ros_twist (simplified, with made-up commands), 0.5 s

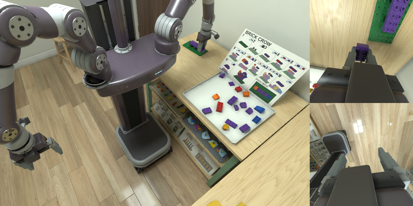R 238 -498 236, 0 0 -100, 0 -100 0, 94. L -61 595 88, 1 -1 -100, -8 100 -1, 31. Base. Camera 654 -273 866, -51 32 -80, 55 83 -2

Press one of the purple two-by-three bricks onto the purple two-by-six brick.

right_twist: {linear: {x: -0.001, y: 0.001, z: 0.001}, angular: {x: 0.00, y: 0.00, z: 0.00}}
right_gripper: {position: 0.094}
left_twist: {linear: {x: -0.155, y: 0.104, z: -0.020}, angular: {x: 0.00, y: 0.00, z: 0.05}}
left_gripper: {position: 0.021}
cmd_vel: {linear: {x: 0.000, y: 0.000}, angular: {z: 0.000}}
